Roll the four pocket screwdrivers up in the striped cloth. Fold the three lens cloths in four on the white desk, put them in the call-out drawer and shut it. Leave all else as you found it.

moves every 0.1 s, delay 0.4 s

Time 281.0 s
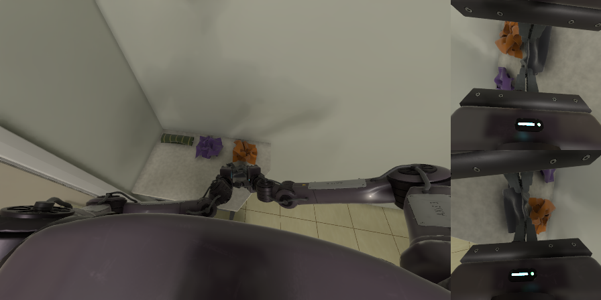C558 R525671330477569569497429570002e606578276 L508671329521569569503570429003e415613270 E509557

R500513483499500500500e500516486 L500512483499500500500
R500514485496500499500e502512486 L500514485496500500500
R500516486492500499500 L500517486492500500500
R500517486490500500500 L500518487490500499500
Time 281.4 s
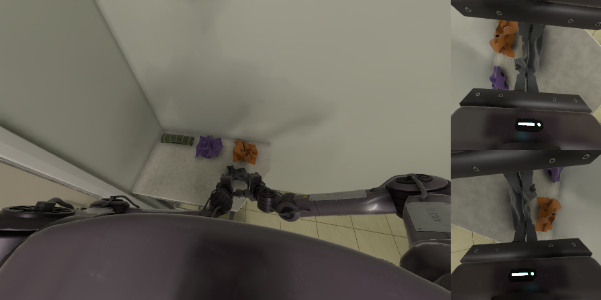C558 R525675322477569569497429571002e607582272 L508675321521568570503571430003e417614268 E509557

R500516488490500500500 L500516488490500499500
R500510492 L499509492494500500500
R500502497498500499500
R500499499
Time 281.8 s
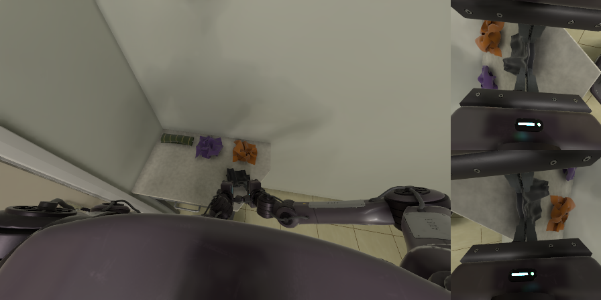C558 R525682316478575563497435576002e608588266 L508682315521574564503565424003e417615265 E509557

L500500499
hold
hold
hold
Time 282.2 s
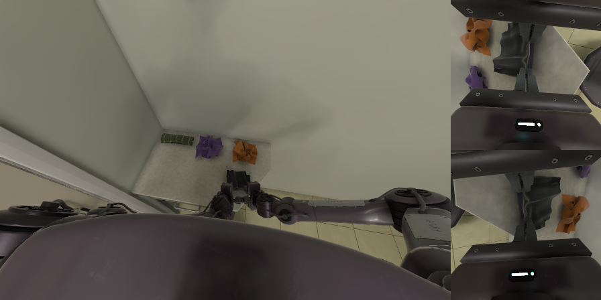C558 R526685313478579557496441581002e608588265 L508685312521578558504559419003e416615263 E509557

R499499499
hold
R498499500
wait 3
R500499498500500500510 L500498498500500499510
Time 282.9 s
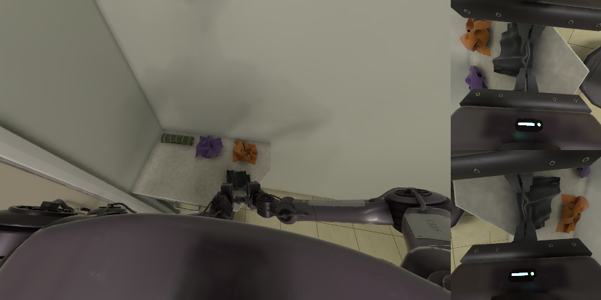C558 R526685313479579557496441581002e608588265 L508685312521578558504559419003e416615263 E509557

R500498498500500500516 L500498498500500499515
R500498498 L499498498
R500498498 L500498498
R500499497 L500499497
R500499496 L500499496
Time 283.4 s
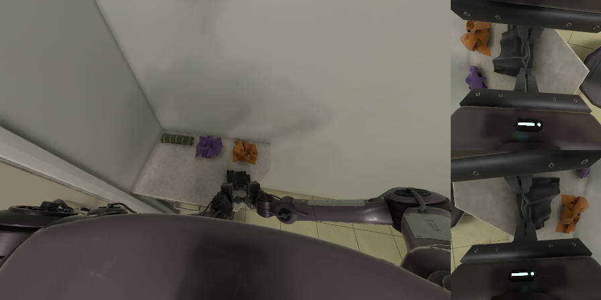C558 R525685313478579557496441581002e608588265 L508685312521578558504559419003e416615263 E509557

R500498491499500500500 L500498491499500500500
R500497486 L500497486498500500500
R500496484498500500500 L500497483498500500500
R500495484497500500511 L501495484497500500512
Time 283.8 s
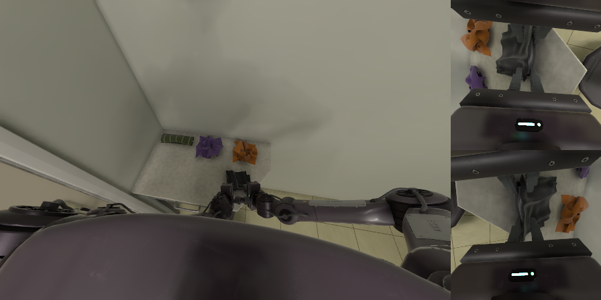C558 R525685312478579557496441581018e608588265 L508685312522578558504559419018e416615263 E509557

R499489489493500500500 L501488490493500500500
R499481495488500500523 L500480495488500499524
R500477498486500499500 L500477497486500499500
R500477498487500499500 L499478498488500500500
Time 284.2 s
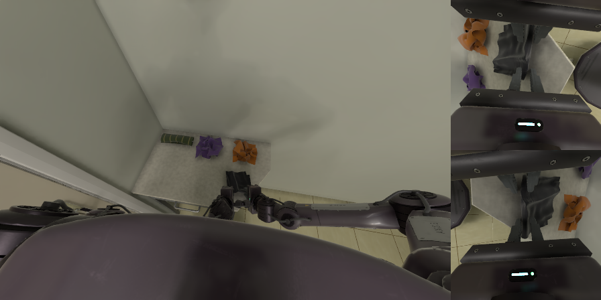C558 R526684308478581555496443582018e610588263 L508684306522580556504557418018e415615261 E509557

R501486498492500499500 L499486498493500500500
R501495498 L499495498
hold
hold
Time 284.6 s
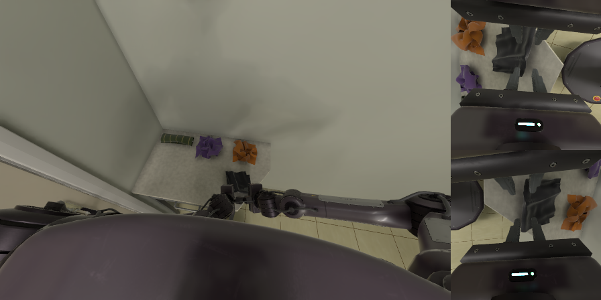C558 R525677305478588542496456590031e613585262 L509676304522587543504543410033e412615257 E509557

hold
hold
R505500514498502499500e495498510 L501499516498502501500
R510500529495504498500e490497518 L500500533495503503500
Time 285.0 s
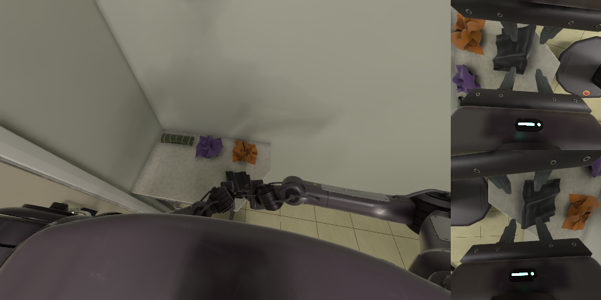C558 R526673304479591536496462593041e613584262 L509673303522590538504538407042e412615252 E509557

R512500536494505497500 L498501539494503503500
R512500535494505497497 L498501539494503503500
R511500534494505497500 L499500538495503503500
R511500533495505497500 L499500538495502504500
R511499533495505497500 L498499539495502504500
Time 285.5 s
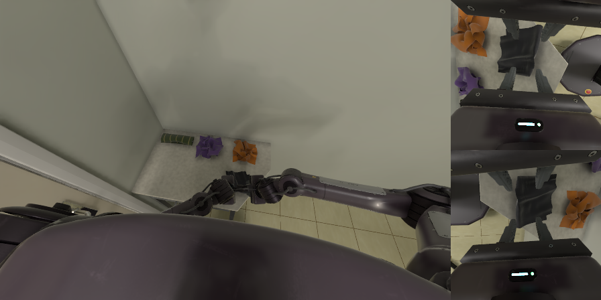C558 R528673311481592533498466594041e611583266 L509673311521592534501535406042e419619248 E509557

R510500533494505497500 L499500538494503503500
R509503531493505498500 L502503534493503503500
R507506529492506499500 L505505531493502504500
R506506528491506499500 L506506530492501504500
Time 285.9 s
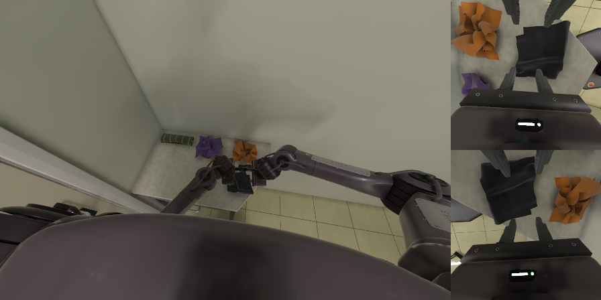C558 R533674326488596526504474597041e605583274 L509674328517595525496526403042e438623247 E509557

R506506527491506499500 L505506530492502504500
R506506527491506498500 L505505530492502504500
R506505525492506498500 L505505527492501503500
R503502514495504499500 L503502515495501502500
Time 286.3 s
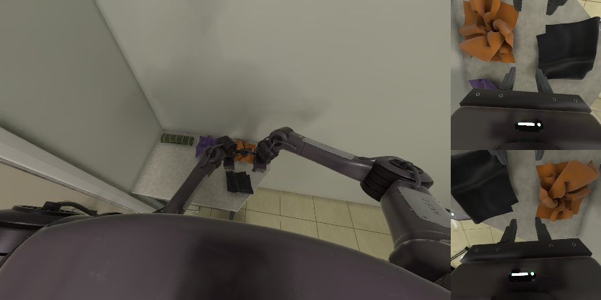C558 R538675340492598516511485598038e596582282 L510675343513598514491515402042e453621260 E509557

R502500503 L500500503
hold
hold
hold
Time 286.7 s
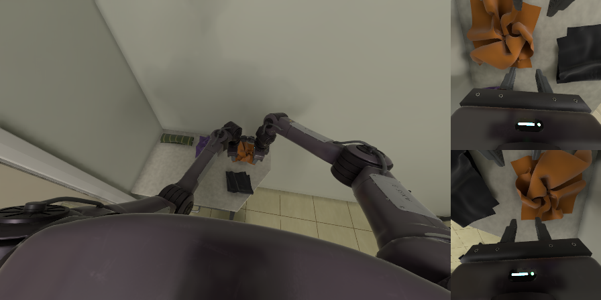C558 R540678352495600502520499598038e579581291 L513678356507600500488501401042e463613278 E509557

hold
L498500501
hold
L499499499
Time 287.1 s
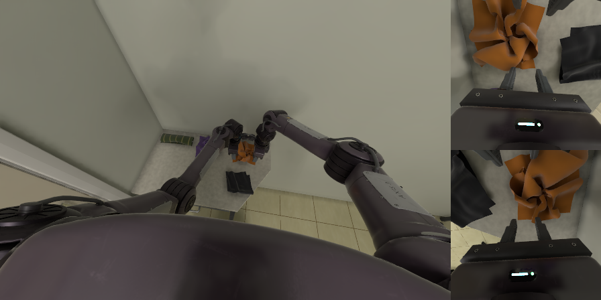C558 R541678353495600501521500598038e577581292 L513678358507600499487500401042e464611281 E509557

hold
hold
hold
R499509493 L500509499
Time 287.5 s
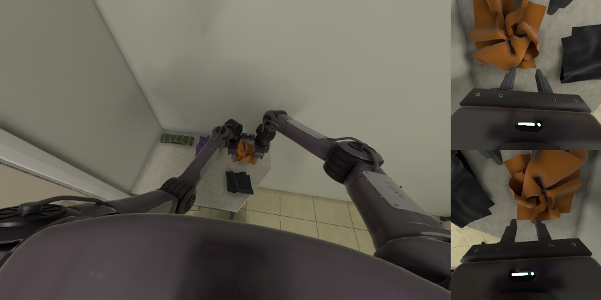C558 R541679353495600501521500598038e577581292 L513679358506600499487500401042e464611280 E509557

R499518488 L501518500
R500521489 L501517500
R500517495 L501511501
R500510499 L500506500
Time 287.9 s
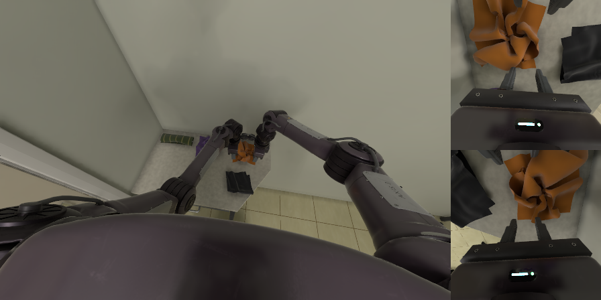C558 R541679353495600501521500598038e577581292 L513679358506600499487500401042e464611281 E509557

R500502503 L500502499
R500499504 L500501499
R500499505
R501499505 L500500499
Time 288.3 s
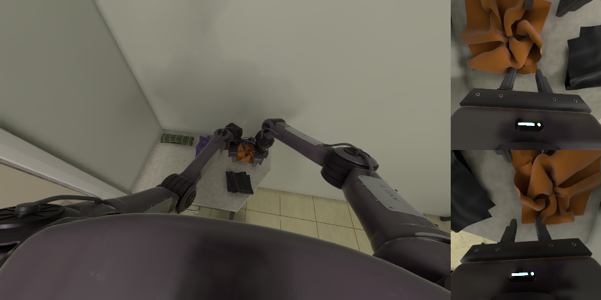C558 R541687349495600501521500598038e576585290 L513686358506600499487500401042e464610283 E509557

R500499504 L500501499
R500500502 L499502499
R500500499 L499502498
R500501498 L499503498
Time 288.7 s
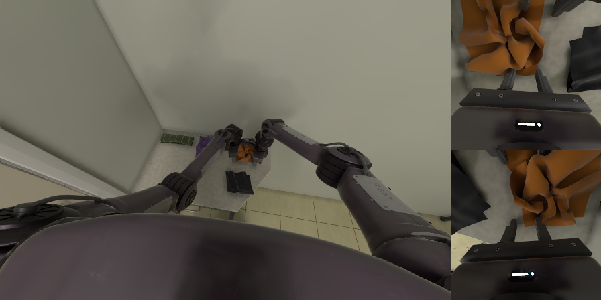C558 R541688352495600501521500598038e573585291 L514687359506600499487500401042e465609284 E509557

R500502498 L499503498
L499501499500500500497
L499501499500500500496
L499501499500500500508
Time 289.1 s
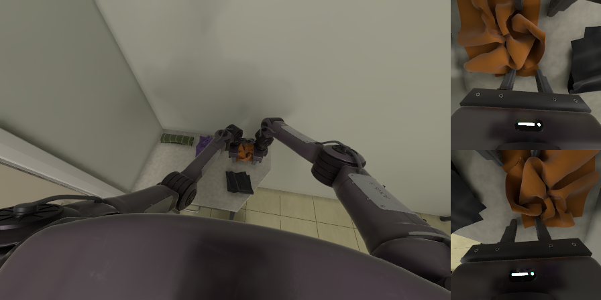C558 R541689354495600501521500598038e571584292 L514688359507600499487500401042e465609284 E509557

hold
hold
hold
hold
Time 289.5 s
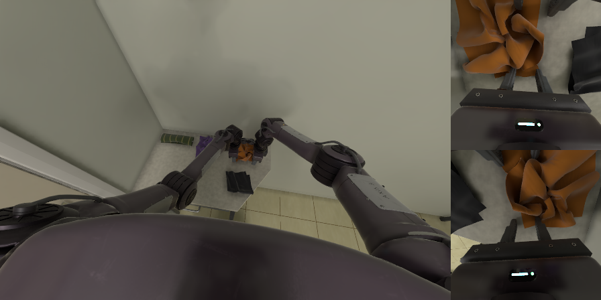C558 R541689354495600502521499598038e570584292 L514689359507600499487500401038e465609285 E509557

hold
R500502497500500500495 L499501498500500500495
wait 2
R500501497
hold
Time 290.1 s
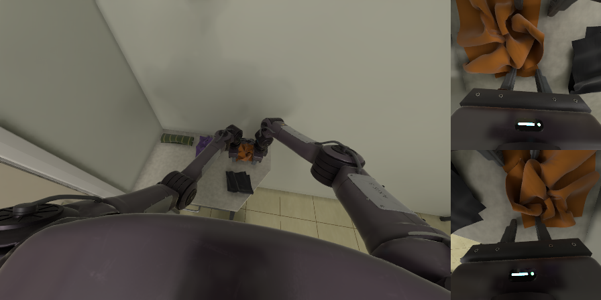C558 R541689354495600502521499598038e570584292 L514689359507600499487500401040e465609285 E509557

hold
R500501497499500501495 L499501498500500500495
hold
R500501496499500500500
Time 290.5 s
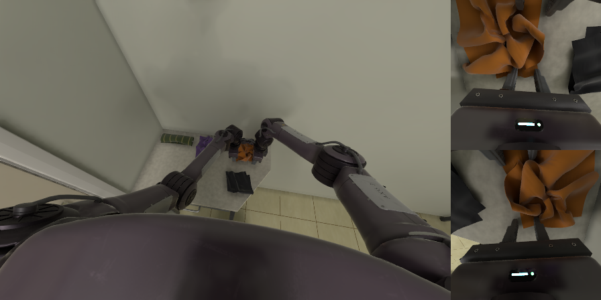C558 R541689354495600502521499598033e571585292 L514689359507600500487500401035e465609285 E509557

hold
R500502497499500500495 L499501498499500500495
hold
hold
hold
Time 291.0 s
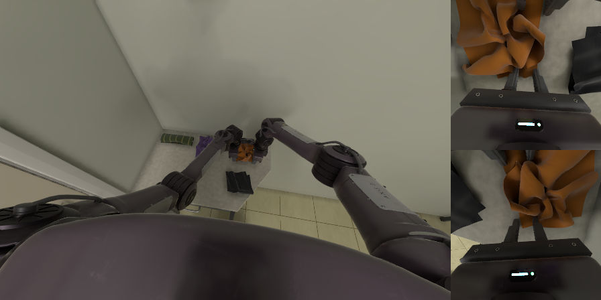C558 R542689354495600502521499598028e571585292 L514689359506600500487501401030e465609285 E509557

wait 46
R499502496499500500495 L499501498500500500495
hold
hold
hold
hold
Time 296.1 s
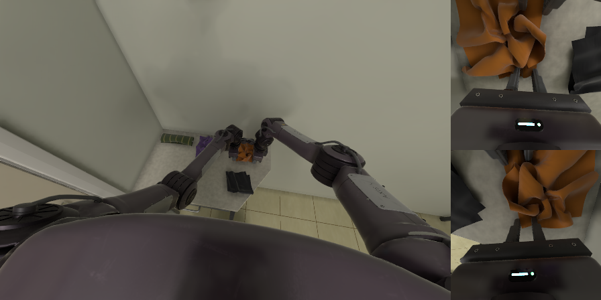C558 R542689354495600502521499598023e570584292 L514689359506600499487500401025e465609285 E509557

hold
R500502496499500500495 L499501498500500500494
hold
hold
